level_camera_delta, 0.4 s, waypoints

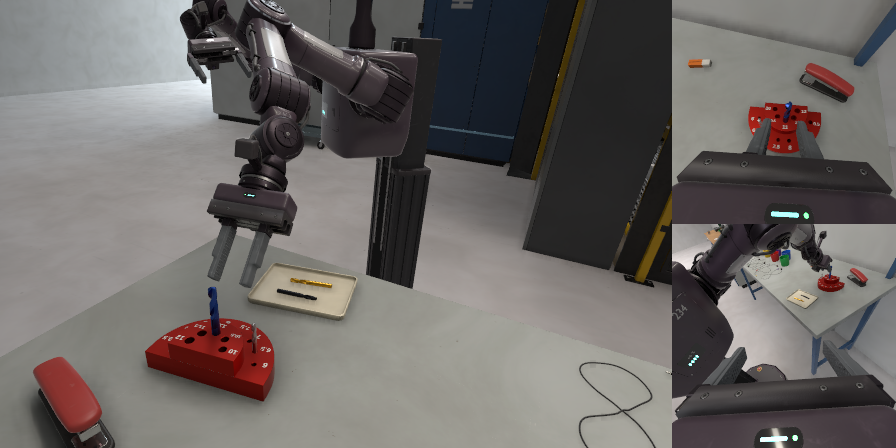R -276 104 1091, 53 53 -66, -81 11 -57, 110. L -124 295 458, -20 70 -69, -96 0 28, 36. Camera 418, 2 42 91, 100 -5 0

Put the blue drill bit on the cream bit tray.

R501499499500500500500 L495499499500500500500
